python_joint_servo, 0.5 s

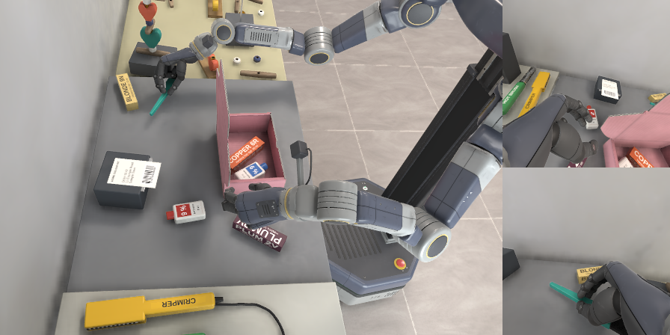R joints 24 52 -23 46 45 -43 11, 757 -269 59, 34 51 -79, 92 -35 17, 5, tips 16 35 124, 23 52 124, 6 59 126, -10 40 59, -21 40 53. L joints 33 52 -29 77 55 -79 35, 634 190 179, 4 -72 -70, -98 -17 12, 30, tips 15 -24 125, 24 -69 125, 7 -70 126, -10 -40 66, -21 -39 59. Torso joints 529. Base. Camera 788 624 888, -21 -56 -80, -97 22 10
right.servo_j([0.427, 0.907, -0.400, 0.804, 0.784, -0.742, 0.200])
right.gripper.move(0.005)
right.move_thumb(0.016, 0.035, 0.124)
right.move_index(0.023, 0.052, 0.124)
right.move_middle(0.006, 0.059, 0.126)
right.move_ring(-0.010, 0.040, 0.059)
right.move_little(-0.021, 0.040, 0.053)
left.servo_j([0.581, 0.914, -0.514, 1.347, 0.961, -1.373, 0.614])
left.gripper.move(0.030)
left.move_thumb(0.015, -0.024, 0.125)
left.move_index(0.024, -0.069, 0.125)
left.move_middle(0.007, -0.070, 0.126)
left.move_ring(-0.010, -0.040, 0.066)
left.move_little(-0.021, -0.039, 0.059)
torso.move(0.529)
base.move(0.000, 0.000, 0.000)

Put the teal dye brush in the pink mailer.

right.servo_j([0.489, 0.847, -0.423, 0.927, 0.802, -0.785, 0.204])
right.gripper.move(0.000)
right.move_thumb(0.015, 0.041, 0.122)
right.move_index(0.023, 0.052, 0.125)
right.move_middle(0.006, 0.053, 0.124)
right.move_ring(-0.011, 0.042, 0.056)
right.move_little(-0.022, 0.042, 0.051)
left.servo_j([0.582, 0.913, -0.514, 1.349, 0.961, -1.373, 0.614])
left.move_index(0.023, -0.069, 0.126)
left.move_ring(-0.010, -0.040, 0.065)
